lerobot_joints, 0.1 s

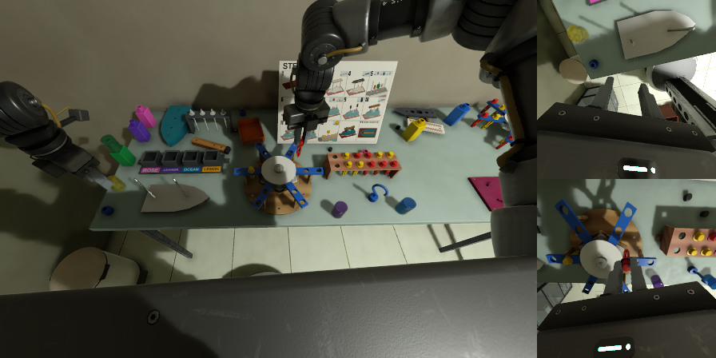R joints 111 15 -117 98 -66 17 -20, 534 -132 1006, 0 -1 -100, 21 -98 1, 14. L joints 126 59 -126 126 -77 12 -56, 409 400 1033, 0 0 -100, -48 -87 0, 44. Torso joints 764. Base. Camera 119 -4 1446, 54 -4 -84, -7 -100 0
{"right_j1.pos": 111.0, "right_j2.pos": 14.6, "right_j3.pos": -117.1, "right_j4.pos": 97.8, "right_j5.pos": -66.3, "right_j6.pos": 17.0, "right_j7.pos": -20.4, "right_grip.pos": 13, "left_j1.pos": 126.3, "left_j2.pos": 59.4, "left_j3.pos": -125.5, "left_j4.pos": 126.4, "left_j5.pos": -77.0, "left_j6.pos": 12.0, "left_j7.pos": -56.3, "left_grip.pos": 40, "t1.pos": 764.4, "forward.pos": 0.0, "left.pos": 0.0, "turn_left.pos": 0.0}

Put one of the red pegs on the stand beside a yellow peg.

{"right_j1.pos": 110.3, "right_j2.pos": 6.3, "right_j3.pos": -113.8, "right_j4.pos": 93.9, "right_j5.pos": -67.4, "right_j6.pos": 18.5, "right_j7.pos": -15.2, "right_grip.pos": 8, "left_j1.pos": 126.4, "left_j2.pos": 59.5, "left_j3.pos": -125.5, "left_j4.pos": 126.4, "left_j5.pos": -77.0, "left_j6.pos": 12.0, "left_j7.pos": -56.4, "left_grip.pos": 40, "t1.pos": 764.4, "forward.pos": 0.0, "left.pos": 0.0, "turn_left.pos": 0.0}
